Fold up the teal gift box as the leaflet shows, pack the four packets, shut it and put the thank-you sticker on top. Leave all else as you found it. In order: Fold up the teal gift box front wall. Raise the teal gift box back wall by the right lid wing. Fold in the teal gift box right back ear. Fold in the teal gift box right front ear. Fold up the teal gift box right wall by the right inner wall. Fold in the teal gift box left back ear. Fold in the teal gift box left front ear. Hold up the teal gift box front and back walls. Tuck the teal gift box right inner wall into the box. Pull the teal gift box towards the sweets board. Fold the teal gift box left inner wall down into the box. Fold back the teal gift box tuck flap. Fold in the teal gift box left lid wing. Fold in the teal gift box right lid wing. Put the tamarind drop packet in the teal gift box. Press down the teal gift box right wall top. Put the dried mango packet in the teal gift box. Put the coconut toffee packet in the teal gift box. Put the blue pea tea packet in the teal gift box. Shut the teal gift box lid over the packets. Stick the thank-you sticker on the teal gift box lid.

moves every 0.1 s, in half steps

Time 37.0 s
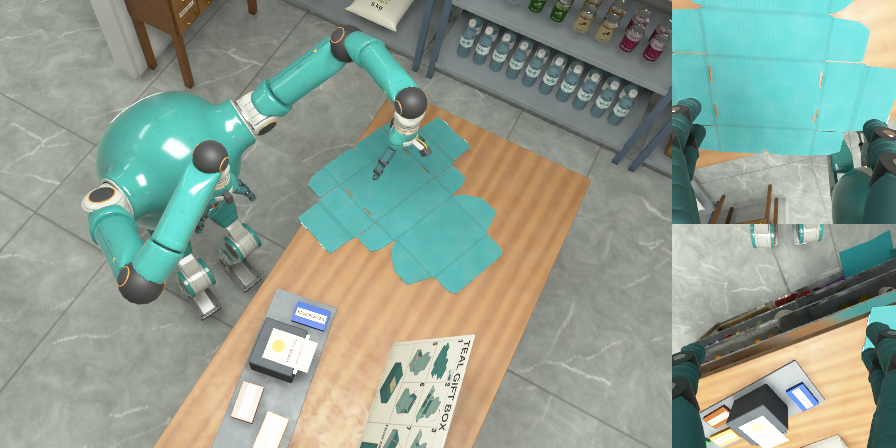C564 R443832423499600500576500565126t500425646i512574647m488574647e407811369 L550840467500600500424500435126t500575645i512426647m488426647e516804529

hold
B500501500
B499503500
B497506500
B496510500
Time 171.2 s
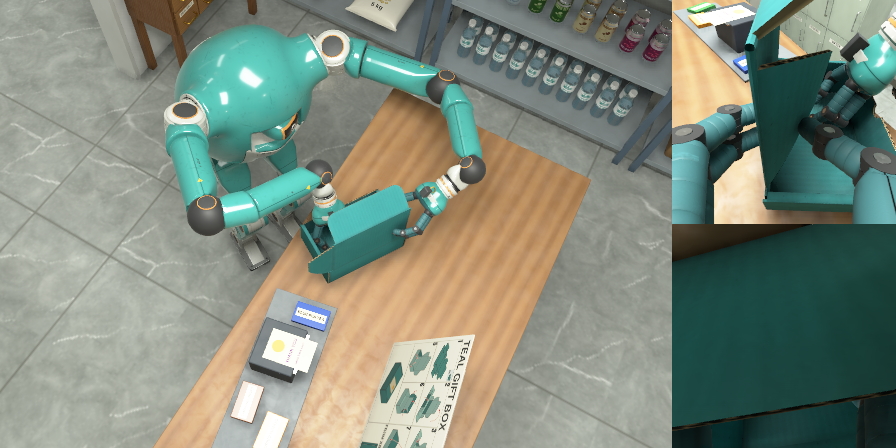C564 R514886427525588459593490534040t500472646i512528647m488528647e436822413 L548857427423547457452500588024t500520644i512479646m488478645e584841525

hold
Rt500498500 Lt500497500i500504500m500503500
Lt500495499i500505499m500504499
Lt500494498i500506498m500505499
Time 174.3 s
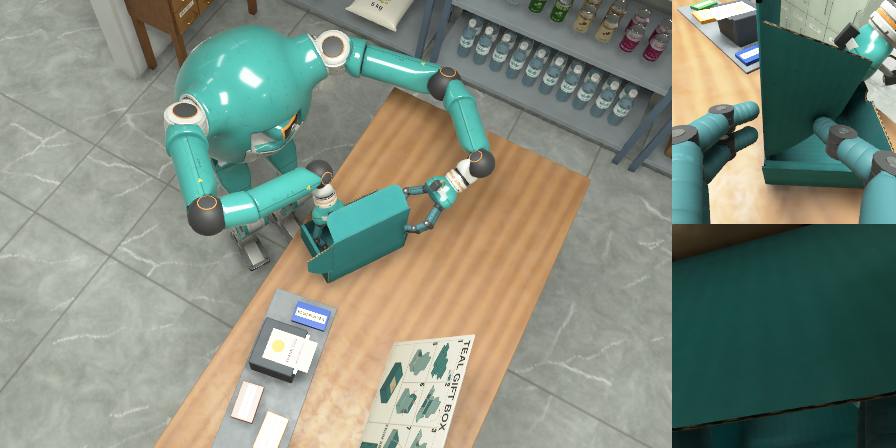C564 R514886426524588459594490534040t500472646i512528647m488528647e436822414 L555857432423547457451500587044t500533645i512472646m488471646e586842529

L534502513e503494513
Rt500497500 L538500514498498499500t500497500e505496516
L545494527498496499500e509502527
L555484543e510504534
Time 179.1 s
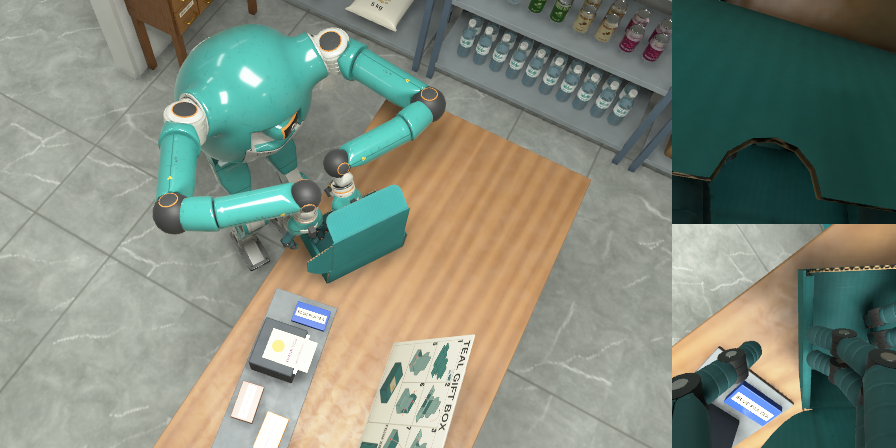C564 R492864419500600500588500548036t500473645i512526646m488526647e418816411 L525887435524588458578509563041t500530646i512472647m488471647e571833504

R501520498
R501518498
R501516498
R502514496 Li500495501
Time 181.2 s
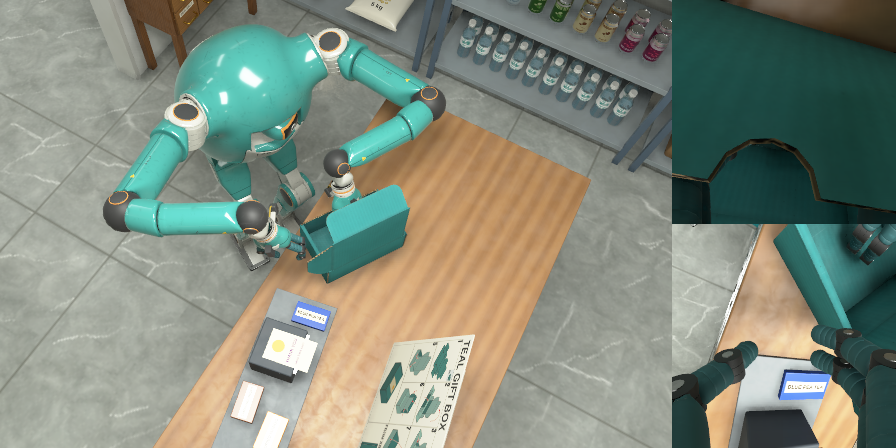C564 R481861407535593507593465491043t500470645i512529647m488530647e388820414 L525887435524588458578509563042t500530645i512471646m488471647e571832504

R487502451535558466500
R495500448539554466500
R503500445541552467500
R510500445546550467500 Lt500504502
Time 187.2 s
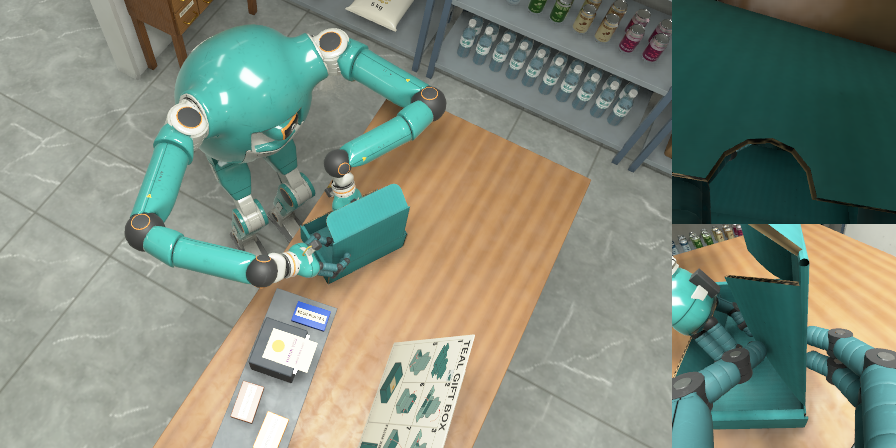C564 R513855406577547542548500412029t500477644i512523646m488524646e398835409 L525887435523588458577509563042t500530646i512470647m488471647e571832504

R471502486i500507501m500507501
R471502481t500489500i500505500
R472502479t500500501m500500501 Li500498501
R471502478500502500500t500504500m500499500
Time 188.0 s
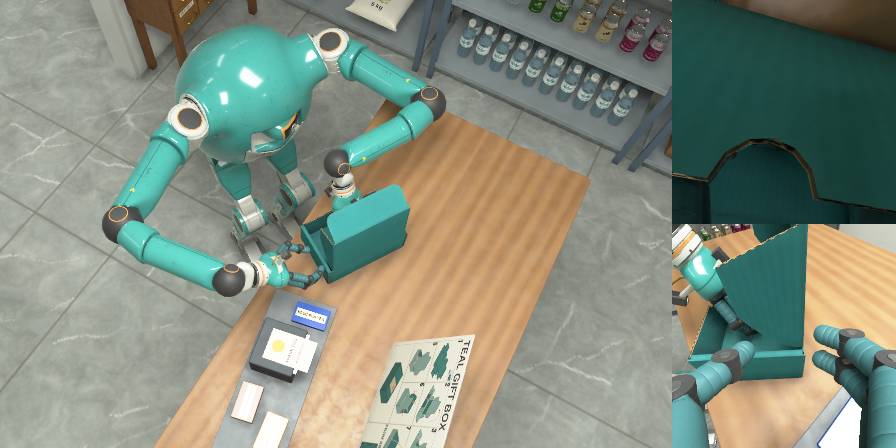C564 R494853399579547540546498411047t500467646i512532646m488531647e384833413 L525887435524588458577509563043t500530646i512471647m488471647e571832504

Li500499500
hold
hold
R502500496
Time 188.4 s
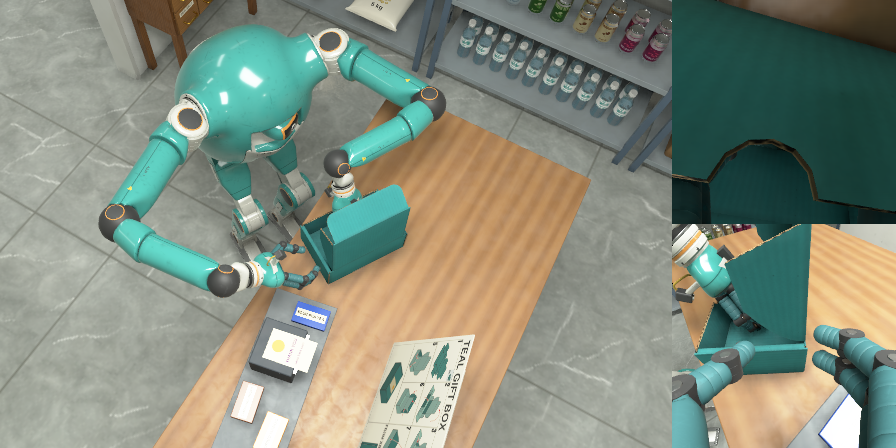C564 R493853398579547540546498411047t500467646i512532646m488531647e384832413 L525887435524588458577509563043t500530645i512470647m488471647e571832504

R499500497t500498500i500502500m500502500 Lt500503501i500498501m500498500
R477496502496500504500t500490500i500510500m500510500 L496492507t500510500i500491500m500493500
R443490507490498511500t500490500m500510500 L492448516503500504500t500511500i500490500
R432490506475494523500m500508500 L487404521501500503500t500508500i500493500
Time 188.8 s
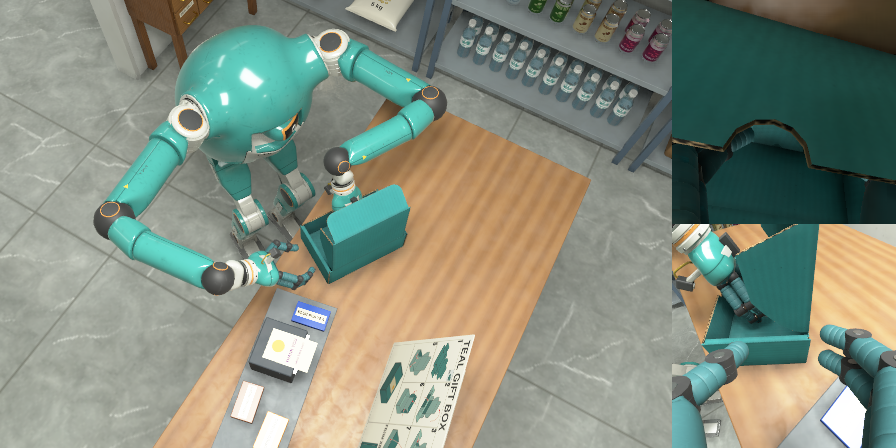C564 R487852399577551539547497412061t500460646i512539647m488538647e379830415 L524883436523588459577509563055t500538646i512464647m488466647e571830504

R444500505460488536500 L486392529503500504500t500501500i500499500e496436513
R459510502453484544500e503480504 L500406536502494510500t500498500i500502500e508446529
R463514497453484548500e521470497 L521422542501488521500
R462516496454482551500e532466494 L546448555498478535500t500498500
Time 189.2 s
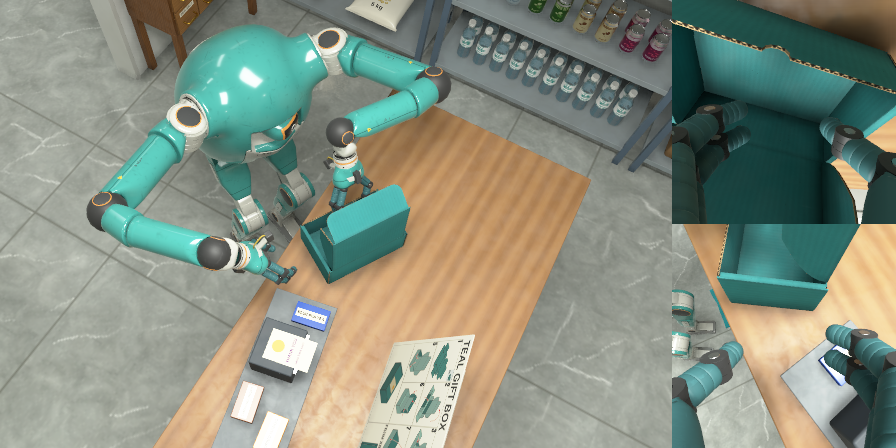C564 R476854399553581524558485420067t500457646i512541646m488542647e379823417 L524862444517590461574515566058t500538646i512463647m488464647e573819511

R462512499454480551500e532470494 L570474566495468547500
R462512499458478553500 L582490573496462552500
R463514502461478555500 L584496573500462554500
R464514500464478554500 L583494571504462555500
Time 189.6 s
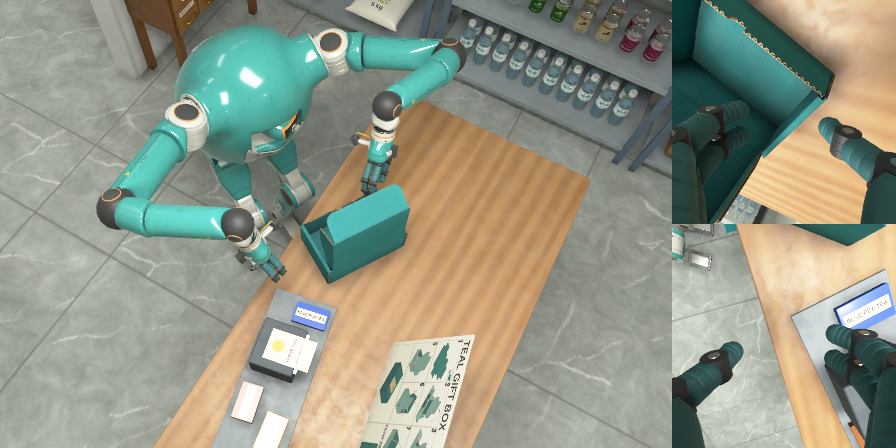C564 R467857399516599500575488435067t500457646i512541646m488542647e387818415 L540858459494591459543539581056t500537646i512464647m488464647e586824541

R464514500466478555500 L583494571506464555500
R472510502478484540500 L584494573509464554500e494492642
R490504502491492518500 L582494573512464553500
L582492573515464555500
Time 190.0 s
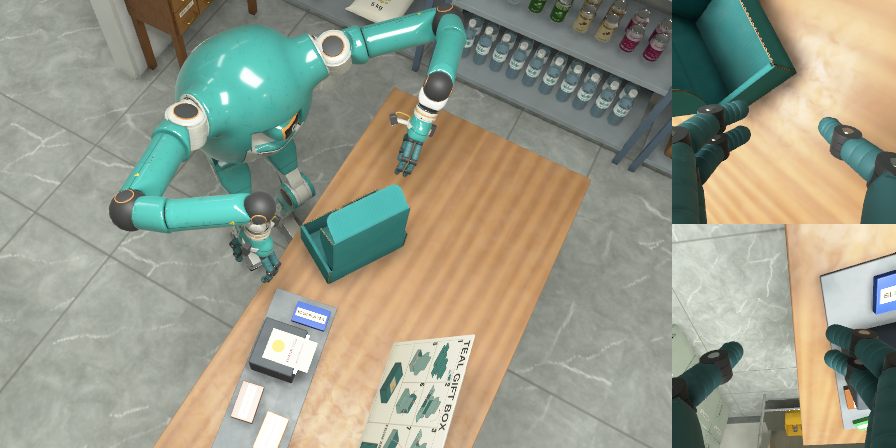C564 R461859399489598482584500446067t500457646i512541646m488542647e394817413 L557856475469585458501544590056t500537646i512464647m488464647e586823572

L583494571517466555500
R500502500 L585494572520468555500
L580494572522472554500
L582494573524472555500
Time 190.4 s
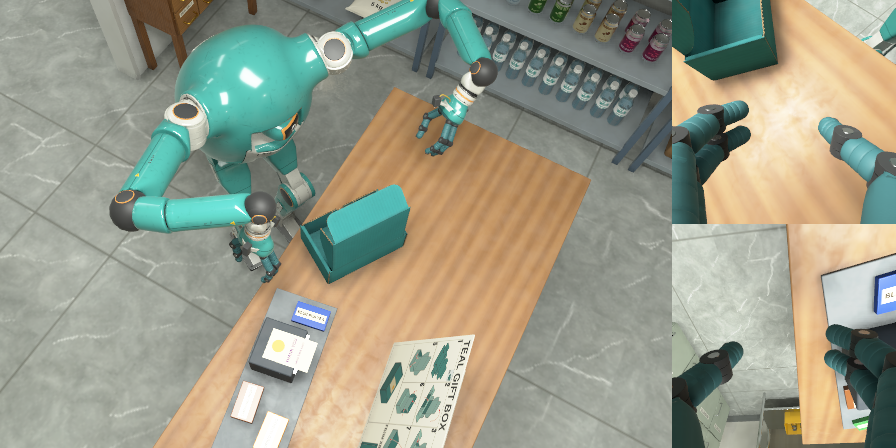C564 R461859399489598482584500446067t500457646i512541646m488542647e394817413 L573855489448575458468528590056t500537646i512464647m488464647e580820585

L581496570527474554500
L558498549520482537500
L521500520508494515500
hold
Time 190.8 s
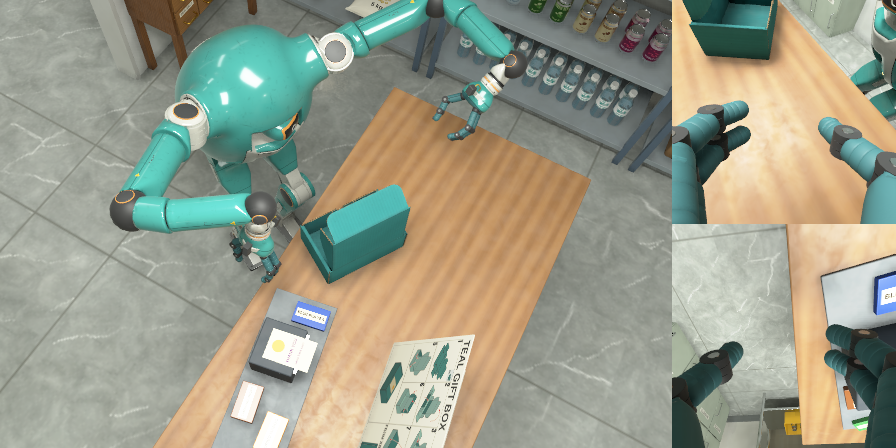C564 R461859399489598482584500446067t500457646i512541646m488542647e394817413 L586853502433561458448501585056t500537646i512464647m488464647e580821586

hold
hold
hold
L500500500
R499502502 L499500502
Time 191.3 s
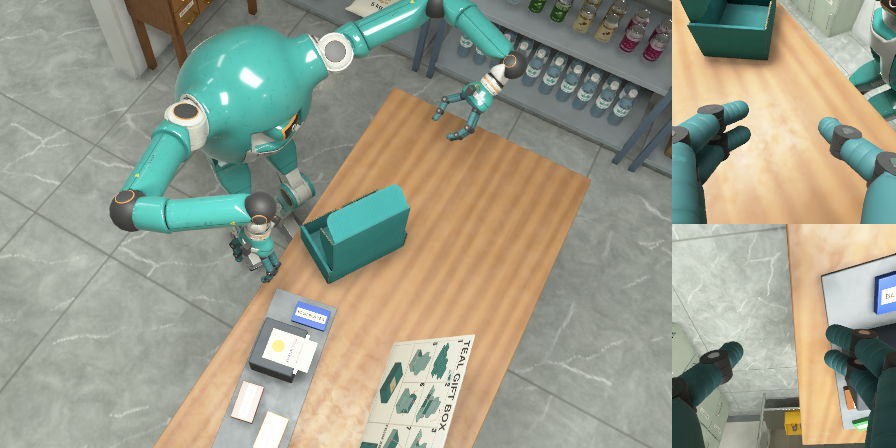C564 R461859399489598483584500446067t500457646i512541646m488542647e394817413 L586853502432561459449501586056t500537646i512464647m488464647e581821586

L499500502502500501500
R499502502
hold
hold
hold
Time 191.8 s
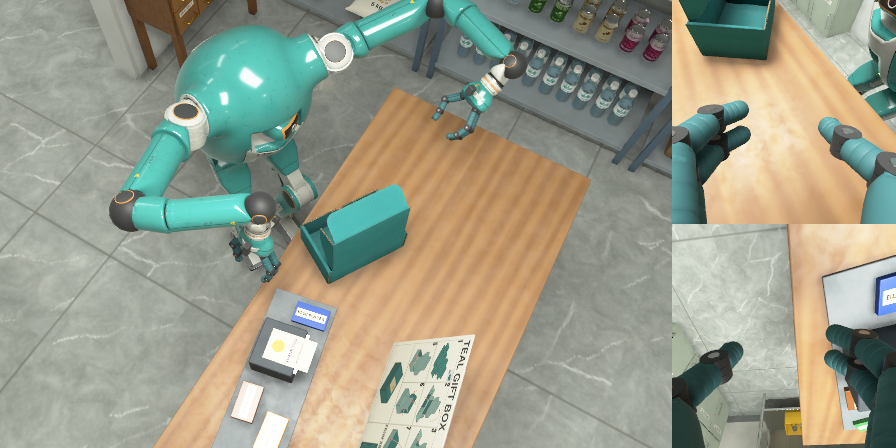C564 R461860399489598483584500446067t500457646i512541646m488542647e394817413 L586853502432561459449500586056t500537646i512464647m488464647e581821586

B501498501
B502494503
B503490505
B504486507
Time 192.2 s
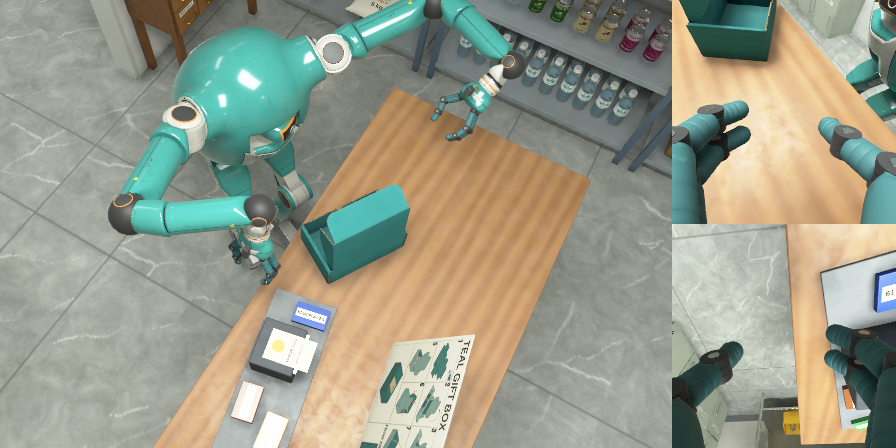C564 R460860397489598482585500447067t500457646i512541646m488542647e393817411 L585853501433561459448500585056t500537646i512464647m488464647e579821585

B506483509
B507480511
B508477512
B510474513
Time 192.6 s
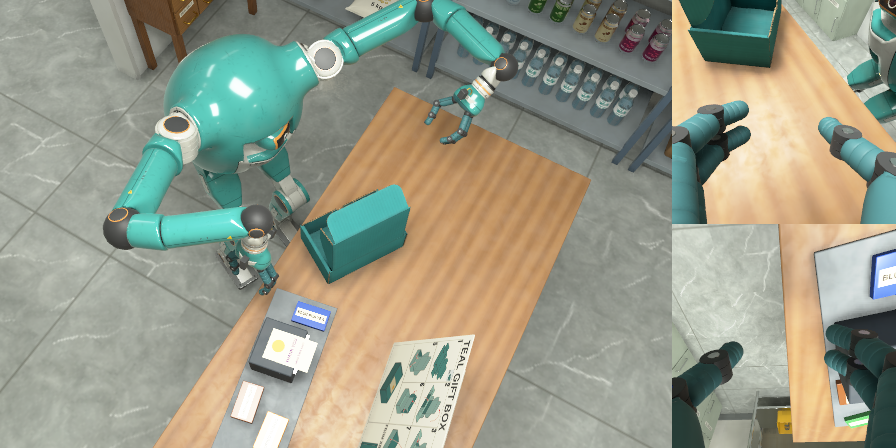C564 R459860389490598482586500450067t500457646i512541646m488542647e392817402 L580853498434561456445500583056t500537646i512464647m488464647e572821582

B511471515
B511468516
B511466517
B512465518
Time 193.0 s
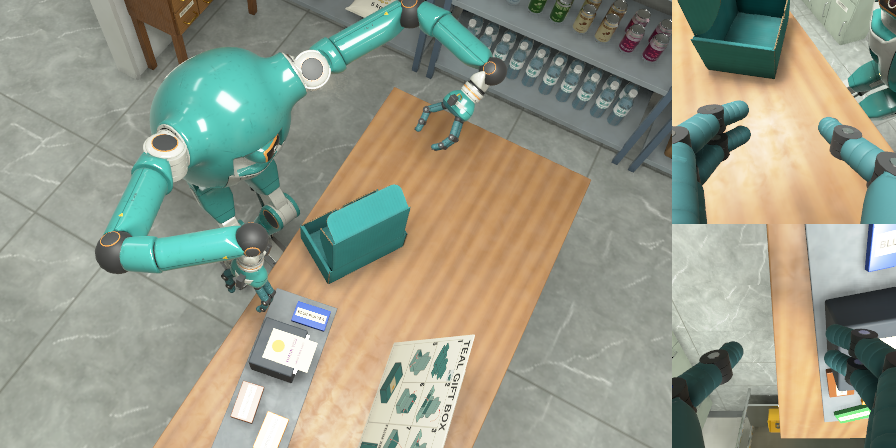C564 R458860378491598482589500454067t500457646i512541646m488542647e390817388 L573853493436561453441500580056t500537646i512464647m488464647e561821576

R500500500 B513464519
B514463519
B514462519
B514461520
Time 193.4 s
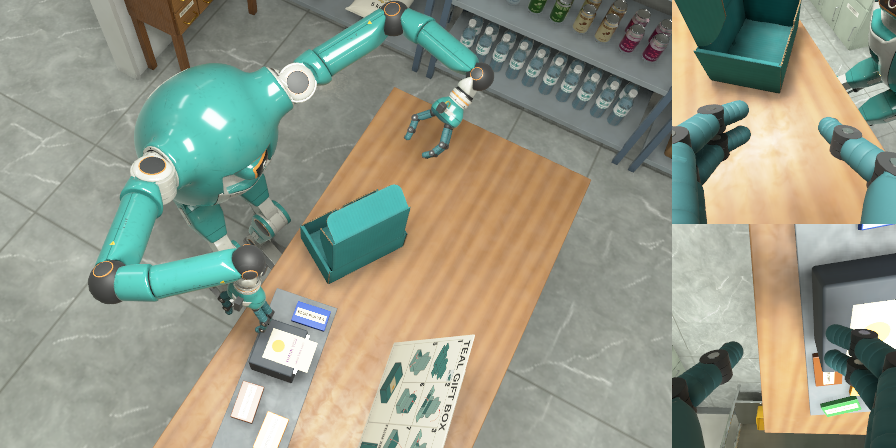C564 R458860366492598481591500459067t500457646i512541646m488542647e390817371 L567853487439561450437500577056t500537646i512464647m488464647e549821568

B514462520
B513463519
B513463519
B513464519
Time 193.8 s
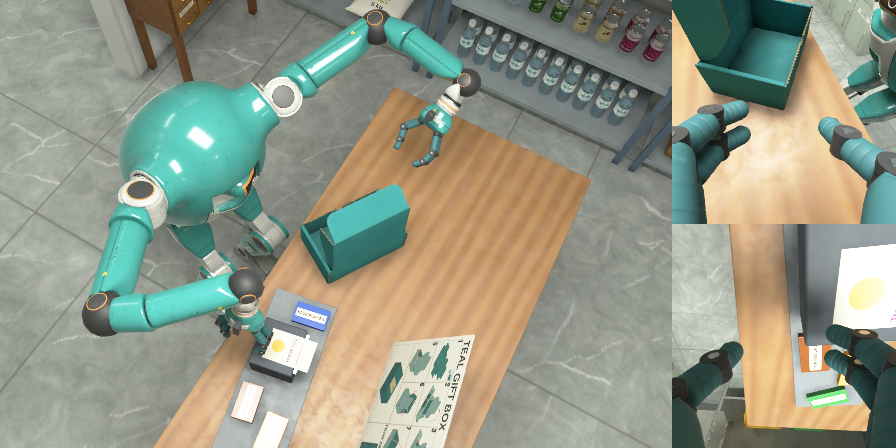C564 R458860352493598481593500464067t500457646i512541646m488542647e390817353 L560853479442561446432500573056t500537646i512464647m488464647e537821560

B513465518
B512468516
B511470515
B509472515
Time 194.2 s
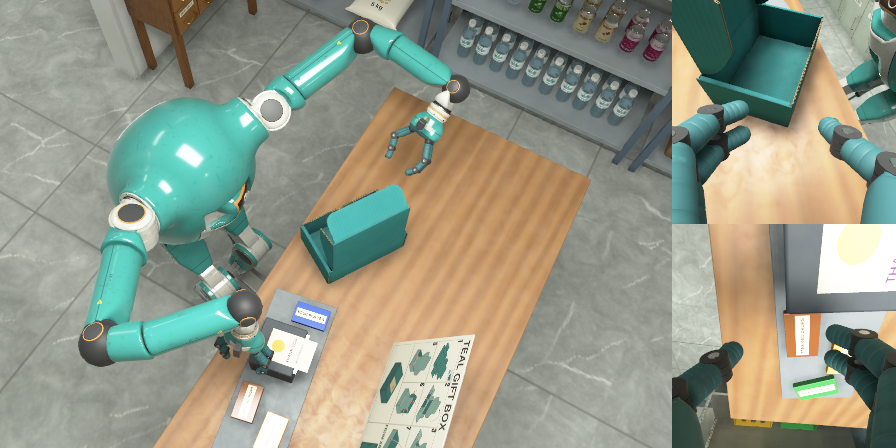C564 R459860339494598480595500470067t500457646i512541646m488542647e391817338 L553853472445561443428500569056t500537646i512464647m488464647e527821552

B508475513
B508478511
B507481510
B506484508
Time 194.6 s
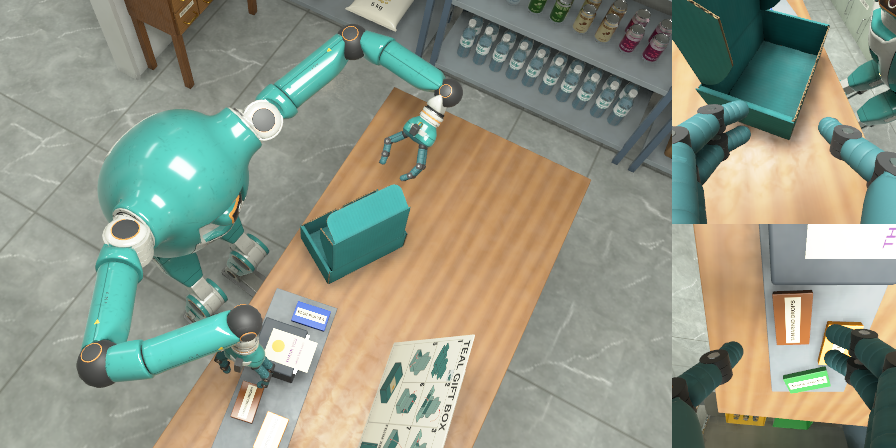C564 R460860333494598480596500472067t500457646i512541646m488542647e392817327 L550853468447561442426500567056t500537646i512464647m488464647e521821546

B504488506
B503492504
B501496502
hold
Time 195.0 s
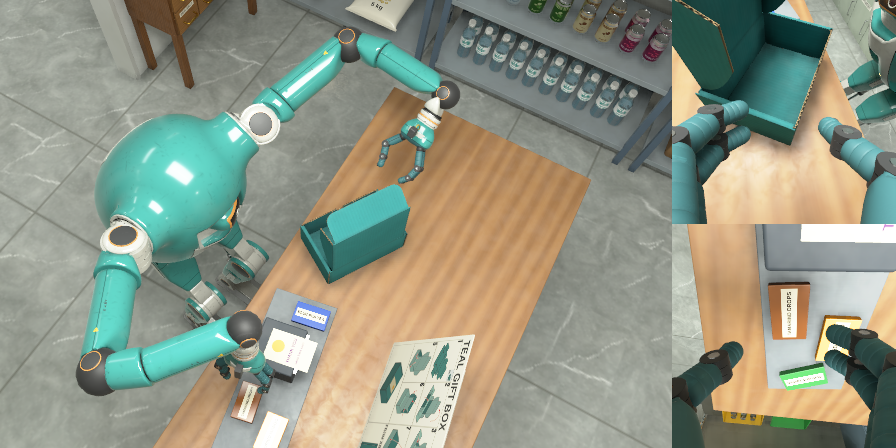C564 R460860329495598480596500474067t500457646i512541646m488542647e392817323 L548853466448561441425500566056t500537646i512464647m488464647e518821544

hold
hold
hold
R502536487507502499500
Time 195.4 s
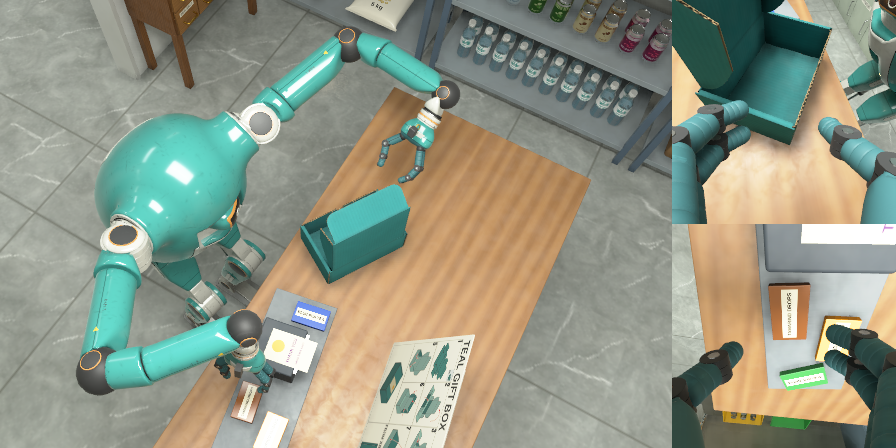C564 R460860329495598481596500474067t500457646i512541646m488542647e392817323 L549853466448561441425500566056t500537646i512464647m488464647e518821544

R503570477513504497500
R499578475513504496500
R499568479512502495500
R497554483508502497500
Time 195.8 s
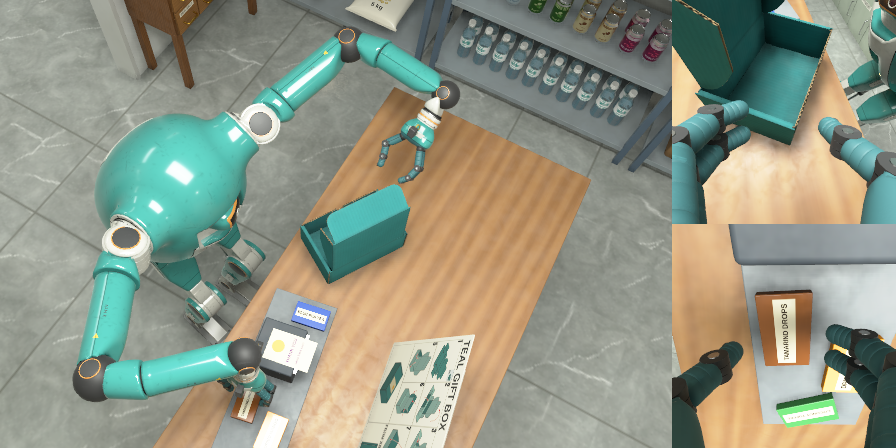C564 R461876324497599490596500471067t500457646i512541646m488542647e389823321 L548853466448561441425500566056t500537646i512464647m488464647e518821544

R497542487507500499500
R497534492505500498500
R496528494504500497500
R497524496504500497500
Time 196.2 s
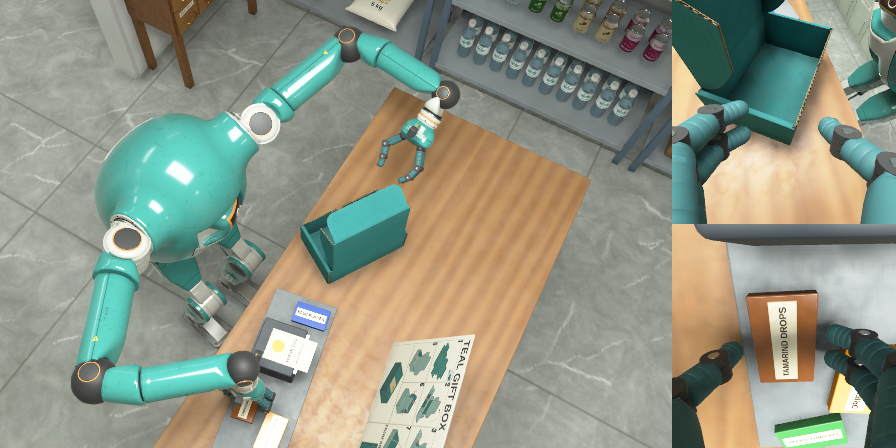C564 R460883323498600493596500471067t500457646i512541646m488542647e387826321 L549853466448561441425500566056t500537646i512464647m488464647e518821544

R497520496
R499512497503500499500
hold
hold
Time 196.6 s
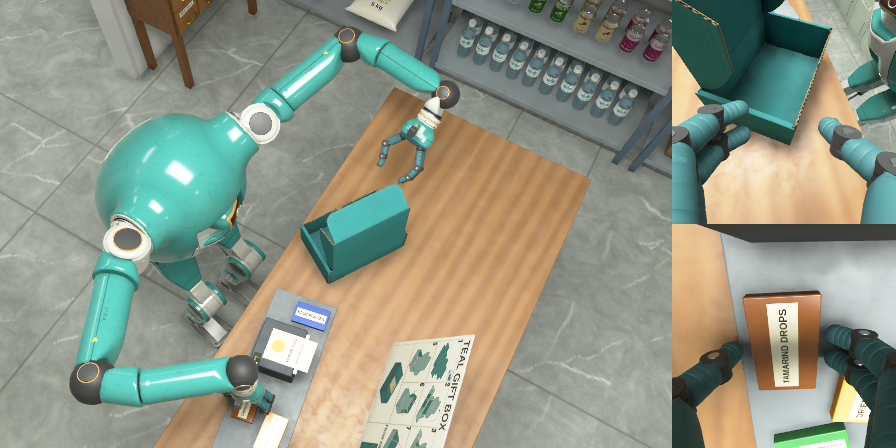C564 R460885322499600495596500471067t500457646i512541646m488542647e386827320 L548853466448561441425500566056t500537646i512464647m488464647e518821544

Rt500504500i500496500m500496500
Rt500505500i500495500m500495500
Rt500505500m500495500
Rt500505500i500495500m500495500
Rt500505500i500495501m500495500
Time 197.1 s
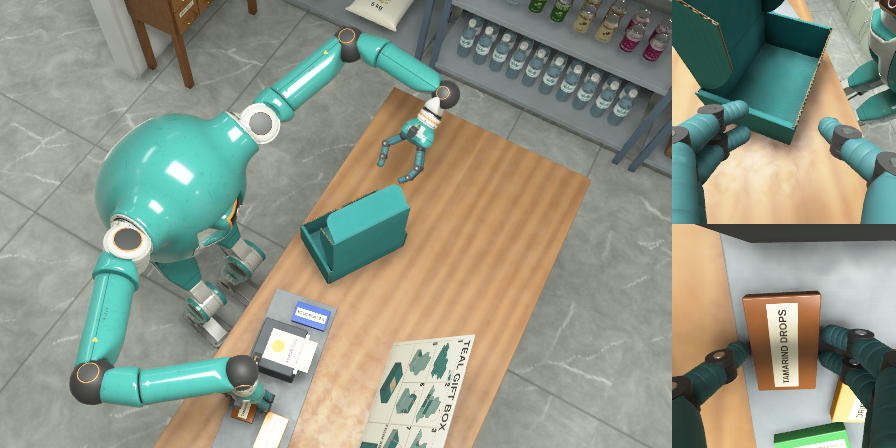C564 R460885322499600495596499471058t500463646i512538646m488536647e386827320 L549853466448561441425500566056t500537646i512464647m488464647e518821544

Rt500505500m500495500
Rt500501500i500495500m500499500
Ri500495500
Rt500499500i500495500
Rt500502500i500499500m500499500
Rt500506499i500497500m500496499
Rt500510498i500495499m500494499
